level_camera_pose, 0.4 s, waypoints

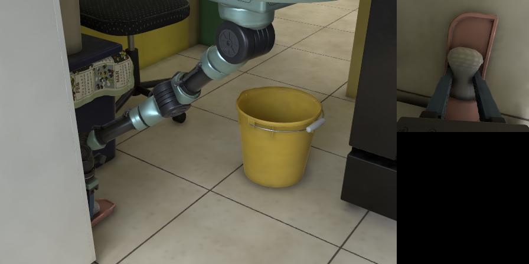R -352 958 1223, -11 99 8, 83 13 -55, 34. Camera 997, 0 49 87, 100 1 0
R412740556489599508583513445034

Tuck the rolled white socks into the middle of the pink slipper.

R411741551490599507583513446029
